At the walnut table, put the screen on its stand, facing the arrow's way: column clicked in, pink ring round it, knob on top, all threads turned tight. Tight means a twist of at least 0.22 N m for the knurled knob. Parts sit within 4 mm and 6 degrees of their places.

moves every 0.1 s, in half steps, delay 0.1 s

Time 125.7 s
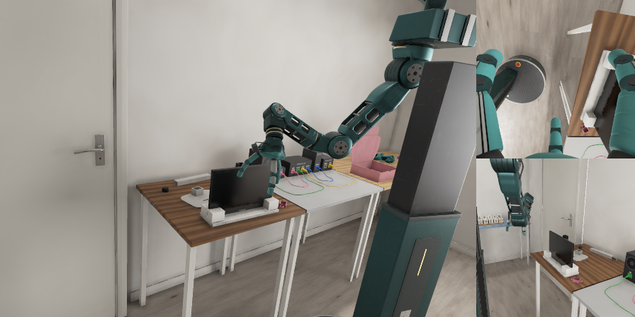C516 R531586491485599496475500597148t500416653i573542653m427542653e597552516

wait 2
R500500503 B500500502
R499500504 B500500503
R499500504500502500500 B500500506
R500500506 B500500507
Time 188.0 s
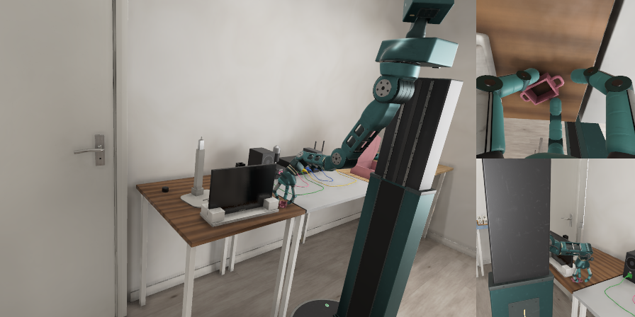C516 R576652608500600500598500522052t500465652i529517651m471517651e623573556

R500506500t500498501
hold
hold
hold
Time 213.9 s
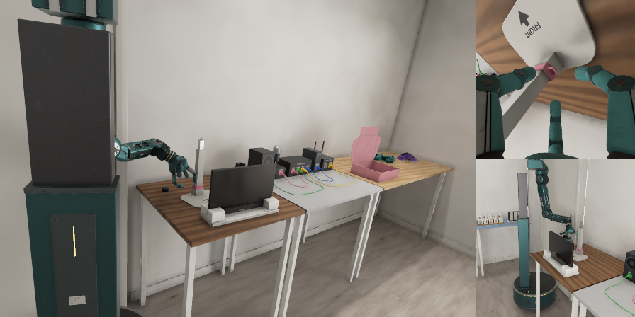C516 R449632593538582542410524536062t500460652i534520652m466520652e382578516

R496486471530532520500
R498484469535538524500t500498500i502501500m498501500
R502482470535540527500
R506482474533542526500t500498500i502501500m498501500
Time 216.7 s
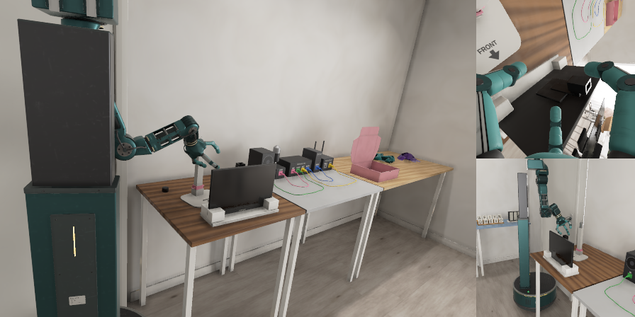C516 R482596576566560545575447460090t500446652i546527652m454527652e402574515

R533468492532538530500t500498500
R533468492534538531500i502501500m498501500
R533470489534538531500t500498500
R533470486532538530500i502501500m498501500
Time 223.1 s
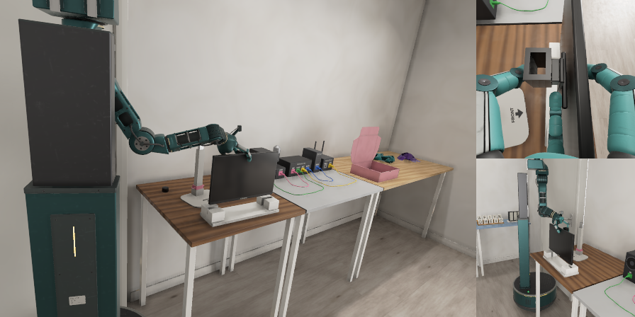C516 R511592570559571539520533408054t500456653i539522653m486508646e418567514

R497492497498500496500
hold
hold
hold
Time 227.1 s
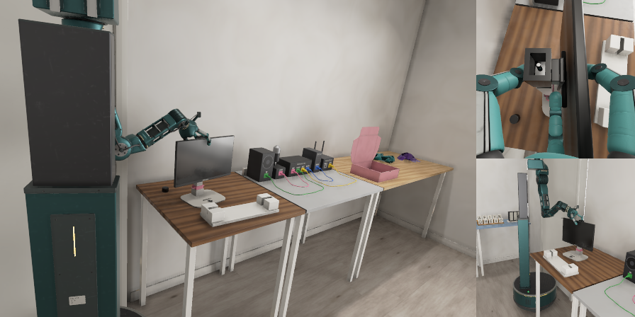C516 R461587599549572549538532413054t500456653i539522653m486508646e392577516

R497512497
R497506497
R498502496
hold
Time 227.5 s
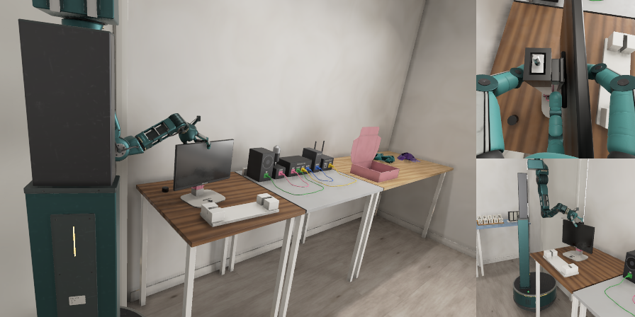C516 R461590599549572549538533414054t500456653i539522653m486508646e391577516

R498500496498500499500
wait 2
R498502499499500502500t500510498i488493497
Rt500501500i500500501
Rt500499500i501500500m499501500
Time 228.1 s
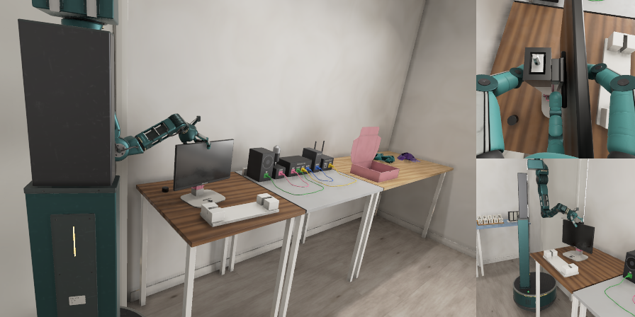C516 R461591599549573549538533414054t500455653i539522653m486508646e392577516

Rt500499500i501501500m498501500
R500502500t500499500i501501500m497502501
Rt500498500i502501500
Rt500492500i507504499m485508504
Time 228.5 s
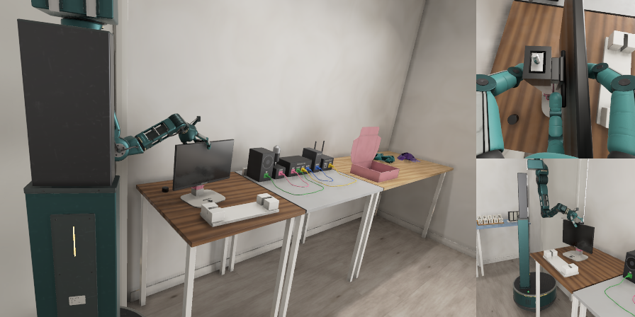C516 R461591598549573549538532413059t500452653i541524653m484509646e391577516

Rt500492500i507504499m478513505
Rt500496499i504502499m477513504
Rt500501500i499500500m483510503
R498496499t500503500m487508501
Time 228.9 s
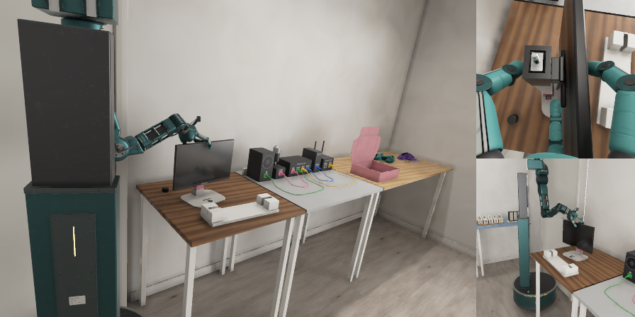C516 R461591598549573548538532413084t500445652i547527653m463522652e391577516

R497492497i498499500
R495482496t500499500i501500500m496502500
R492472494t500499500
R491462489t500496500i503502500m498501500
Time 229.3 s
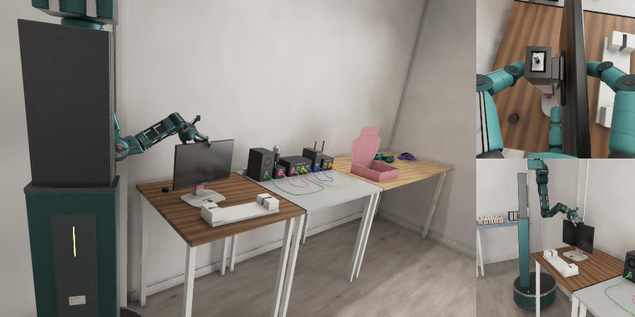C516 R460588598549573548538532413090t500447653i546526653m453527652e392577516

R489454488t500497500
R489454488t500496500i504502500m497502500
R491458489
R491468492t500498500m498501500
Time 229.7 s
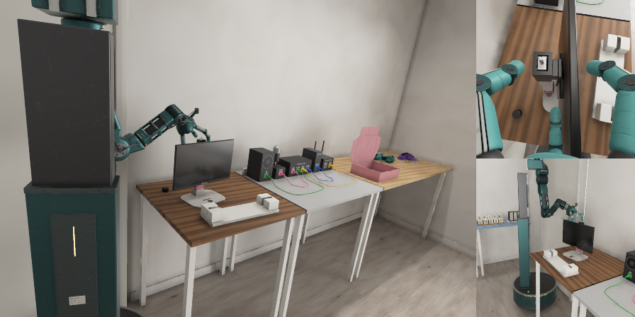C516 R458579595549573548538532413097t500443653i549528653m451528652e393577517

R494478495i502501500
R497488497t500499500
hold
R500498500
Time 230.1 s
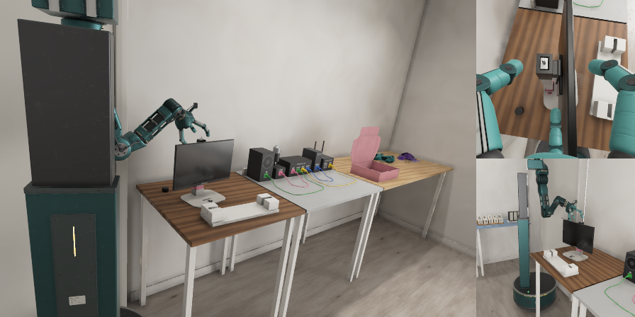C516 R457575594549573548538532413100t500442653i551529653m450529652e393576517

hold
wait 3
R500502500
hold
R500502500
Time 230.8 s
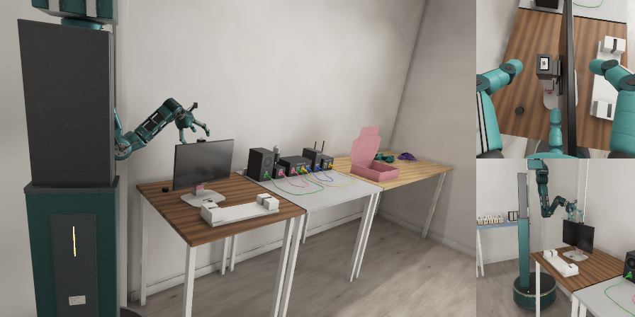C516 R457575594549573548538532413100t500441653i551529653m450529652e393576517

hold
hold
R489500504
R472502508497498500500t500503500i498499500m502499500
R450508513493496502500i497498500m504498500
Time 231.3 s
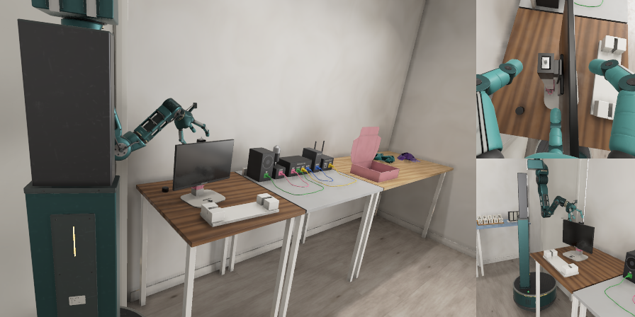C516 R455576595548573548538532413100t500442653i551529653m450529652e392577517

R433518517490496505500t500508500i491495500m510494500
R424538522487496510500t500503500i497498500m503498500
R421556522484496513500t500503500i496498500m503498500
R430574524481496516500m502499500
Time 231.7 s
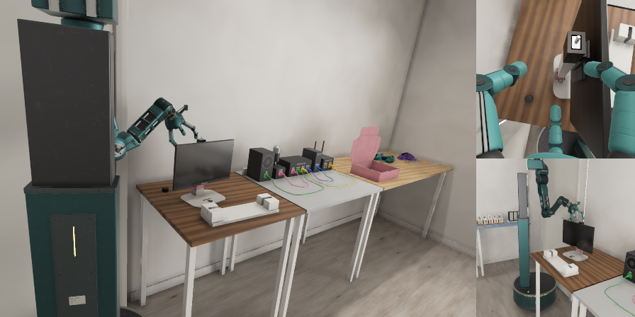C516 R439583599542580542539526412087t500447653i545526653m456525652e386578517

R442588524479496519500t500505499i493496499m508495499
R455598525478496523500t500502500i498499500m502499500
R462602523475496526500t500505500i496497500m504498500
R466606524474498528500t500505500i496498500
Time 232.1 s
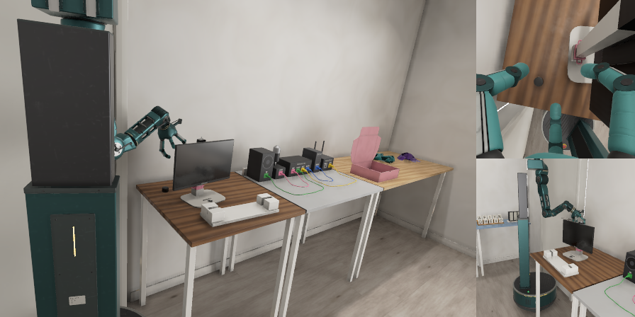C516 R428604604528592529538517409078t500451652i541524653m460523652e386577520

R468604525472500526500t500505500m504498500
R468602522471500528500t500505500i496497500m504498500
R470598519472500526500t500505500i496498500m504498500
R474586515476500522500t500505500i496498500m503498500
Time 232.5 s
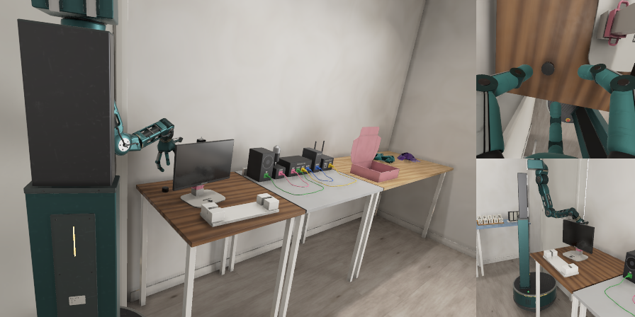C516 R421626608508599508536505407067t500458652i536521652m465520652e390574530

R479568509483500517500i496498499m504498499
R486546504491500511500t500508498i489494497m511494497
R493526502t500502500i497498500m503498500
R497512500t500499500i502501501m498501501
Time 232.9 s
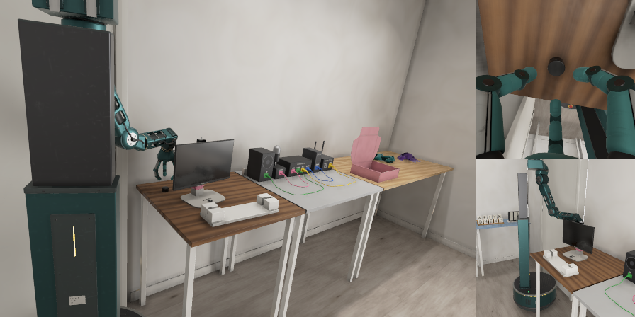C516 R418637610500600500535500406050t500464651i528516651m472516651e393571536

R498504499500500500500t500497501
hold
hold
R502508501
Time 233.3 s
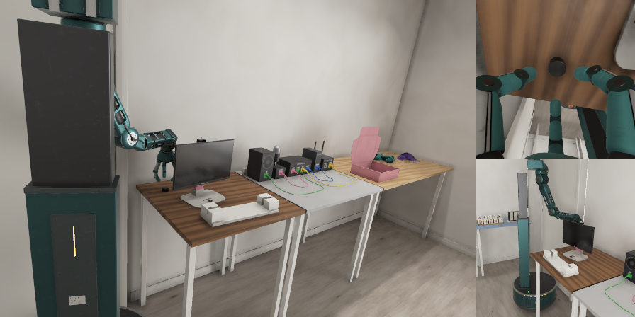C516 R418638610500600500535500406059t500461652i533519652m468519652e393571536

R503518500i499500500
R503532500t500504499i495497499m505497499
R503542500t500502500i498499500m502499500
R503546500500498500500t500502500i497498500m503499500
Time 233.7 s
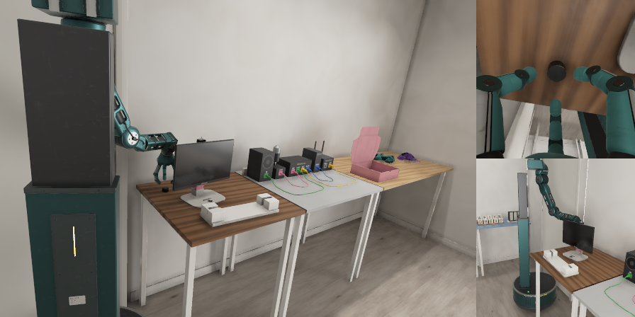C516 R418644610500600499535499406054t500464652i530518652m470517652e394570537

R503542500t500507499i492495498m508495498
R500534500t500504500i497499500m502499500
R500524500t500504499i496498499m504498499
R500512500t500500501i501501501m499501501
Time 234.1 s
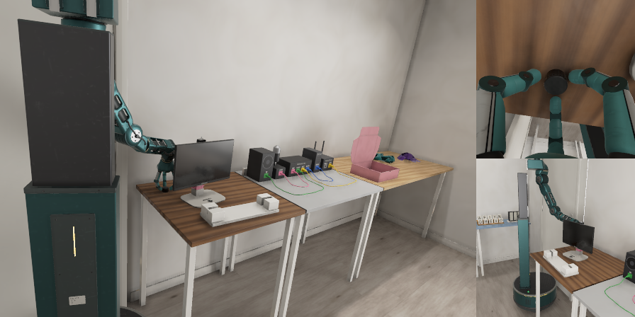C516 R418651610500600499536499407045t500468652i526515651m474515651e395568540

R500506500t500503499i496498499m504498499
Rt500509497i489494496m511494496
Rt500502500i498499500m502499500
Rt500497502i505503502m495503502
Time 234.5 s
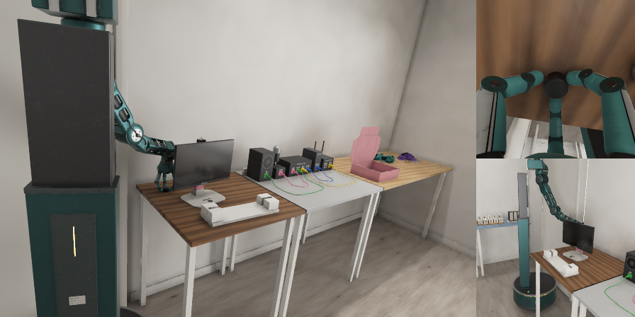C516 R418652610500600500536500407032t500474650i520512650m480512650e396567541

Ri508505503m492505503
Rt500500501i500500502m499500502
Rt500508500i495497500m506496500
Rt500505500m509495500
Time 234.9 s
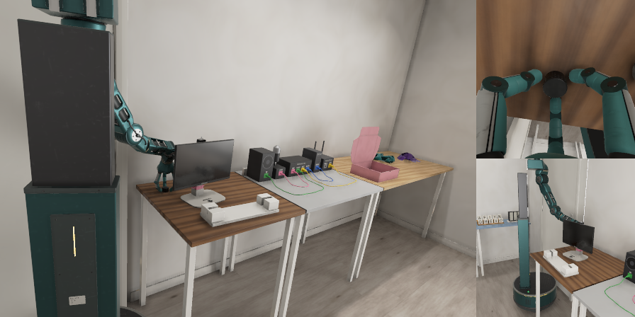C516 R418652610500600500536500407039t500472653i524514653m476514653e396568541

Rt500505500i495497500m505497500
Rt500504500i496498500m504498500
Rt500503499i498499499m502499499
Rt500505498i494496497m507496497
Rt500508496i490494494m511494494
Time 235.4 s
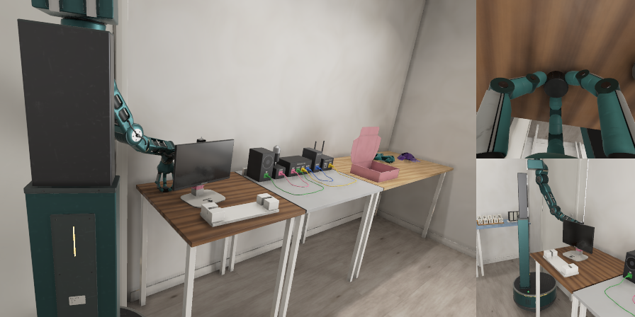C516 R418652610500600500536500407030t500477653i521512653m480511653e396568541

Ri490494495
hold
hold
R500494500
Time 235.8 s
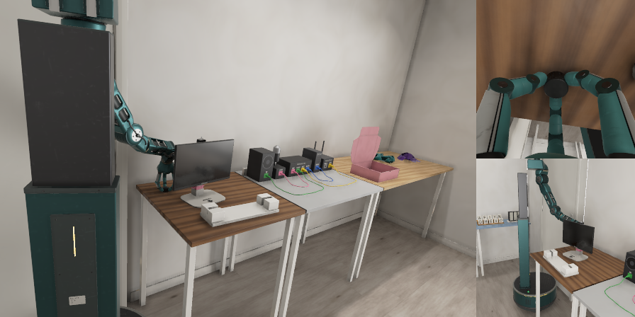C516 R418652610500600500536500407028t500477652i520511652m482511652e396568541

R500482500e500484497
R500466500e498466499
R500456500e498458499
R498456499e498460496
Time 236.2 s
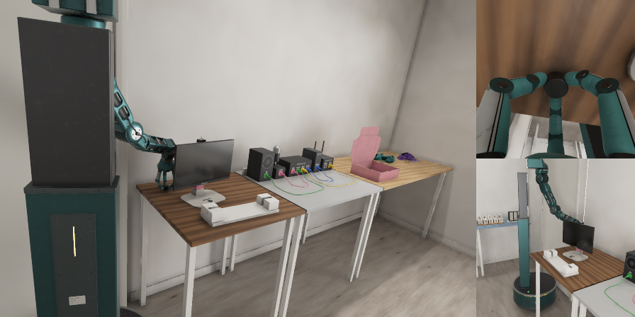C516 R419647610500600500536500407028t500477652i520511652m482511652e395562540

R498464499e500458500
R500480500e502470504
Re502488501
hold
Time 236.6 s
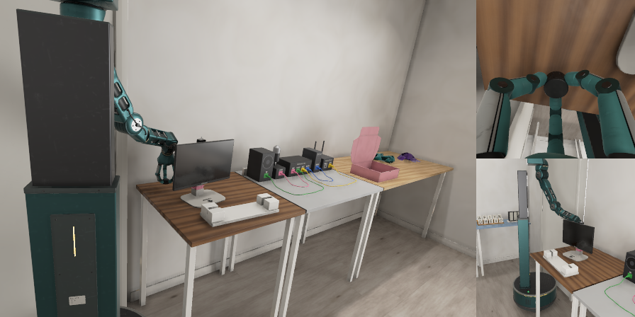C516 R418641609500600500536500407028t500477652i520511652m482511652e396556541

hold
hold
R503486503500498503500
R510470506500496506500
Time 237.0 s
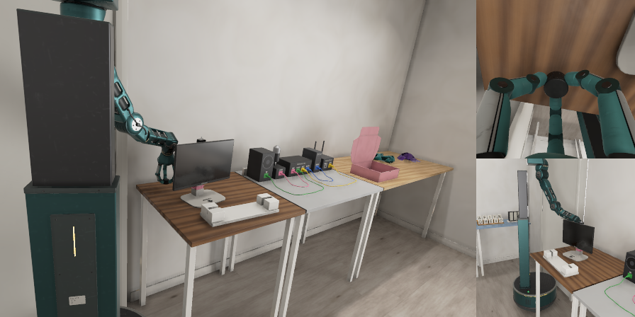C516 R418641610500600499536500407028t500477652i520511652m482511652e396556541

R521444510499494510500
R528424513498490514500
R534402519500486518500
R538390517500484518500
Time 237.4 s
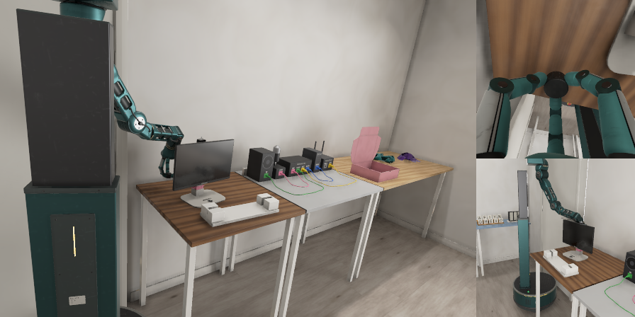C516 R423628612491600499542503409028t500477652i520511652m482511652e402553543

R540384515500484516500
R539382512498484512500
R539382510499484507500
R544384506500486503500
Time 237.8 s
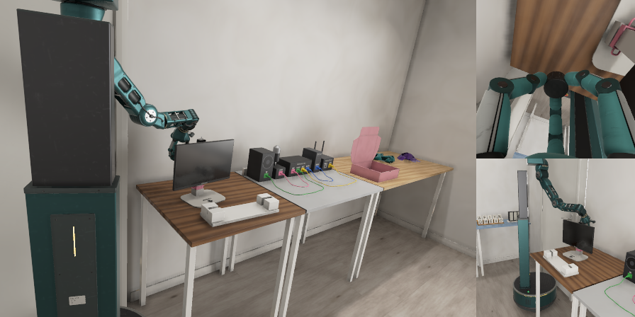C516 R431603615482598498552508415028t500477652i520511652m482511652e411544549

R548388502501486498500
R554392496502486494500
R561398487502486488500
R569408480502486486500
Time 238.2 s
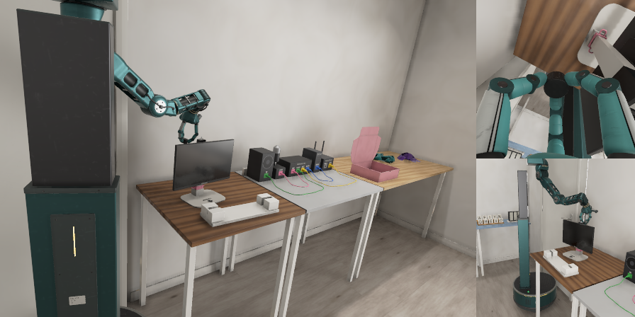C516 R442580615484599498561508421028t500477652i520511652m482511652e420535553

R572430474503486484500
R571454469503490484500
R559482471503492487500
R541502480501494490500
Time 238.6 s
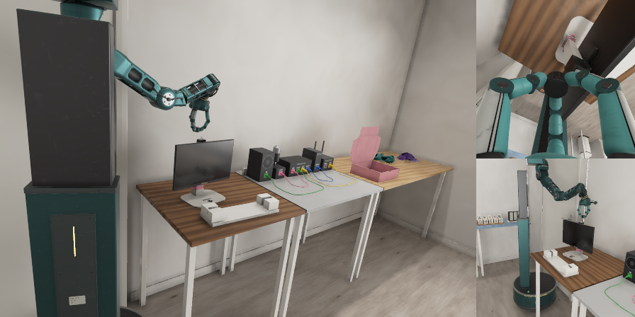C516 R457566609496600499568502426028t500478652i520511652m482511652e427529552

R522514487500496494500
R507514495
R500510500
hold
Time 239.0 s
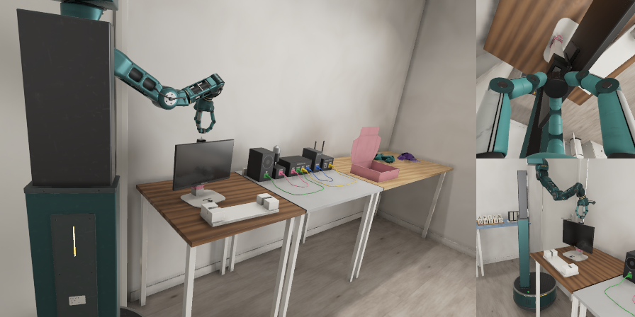C516 R462569606499600500570500428028t500478652i520511652m482511652e427529551

R500500500
hold
hold
R498504499501502498500
R498508499
